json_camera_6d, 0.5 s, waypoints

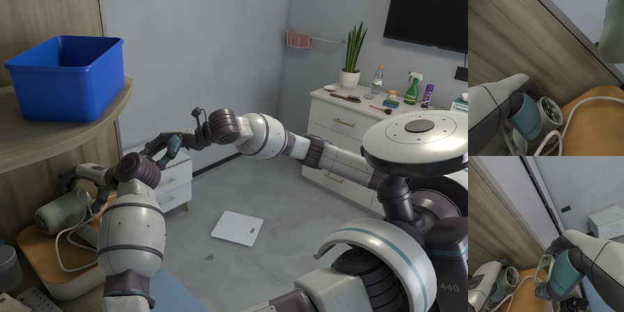R -252 24 1158, -67 71 -20, -56 -31 77, 67, tips 21 14 154, 30 101 155, 6 103 154. L -427 127 1077, -54 74 40, 73 65 -21, 71, tips 21 -15 153, 30 -106 155, 6 -106 155. Camera 781, 3 -87 -49
{"right": {"position": [-0.252, 0.024, 1.158], "rotation": [-0.487, -0.632, -0.603, -0.557, -0.308, 0.772], "gripper": 0.067, "thumb": [0.021, 0.014, 0.154], "index": [0.030, 0.101, 0.155], "middle": [0.006, 0.103, 0.154]}, "left": {"position": [-0.427, 0.127, 1.077], "rotation": [0.414, -0.179, 0.893, 0.732, 0.648, -0.210], "gripper": 0.071, "thumb": [0.021, -0.015, 0.153], "index": [0.030, -0.106, 0.155], "middle": [0.006, -0.106, 0.155]}}

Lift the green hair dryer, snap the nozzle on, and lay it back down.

{"right": {"position": [-0.254, 0.023, 1.155], "rotation": [-0.486, -0.639, -0.596, -0.554, -0.303, 0.776], "gripper": 0.053, "thumb": [0.026, 0.070, 0.136], "index": [0.029, 0.063, 0.146], "middle": [0.007, 0.082, 0.150]}, "left": {"position": [-0.424, 0.118, 1.069], "rotation": [0.410, -0.188, 0.892, 0.736, 0.647, -0.202], "gripper": 0.056, "thumb": [0.027, -0.073, 0.134], "index": [0.029, -0.063, 0.146], "middle": [0.006, -0.080, 0.150]}}
